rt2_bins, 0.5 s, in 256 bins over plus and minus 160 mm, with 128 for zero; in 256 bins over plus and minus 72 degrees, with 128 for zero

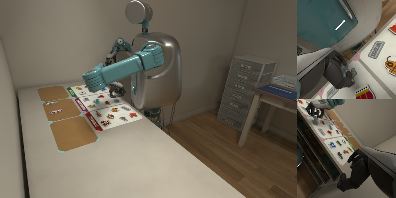R 286 -410 132, 0 0 -100, 76 65 0, 28, tips 16 17 106, 16 77 108, 6 43 74. L 248 0 30, 0 -1 -100, 94 35 0, 14, tips 18 -27 107, 18 -66 108, 6 -45 63. Base. Camera 282 1113 535, -20 -89 -41, -98 19 7

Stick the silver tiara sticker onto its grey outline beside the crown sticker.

0 128 128 128 128 128 128 182 128 128 128 128 128 128 128 128 128 129 128 107 129 128 128 255 128 128 128 128 128 128 128 128 128 128 128 128
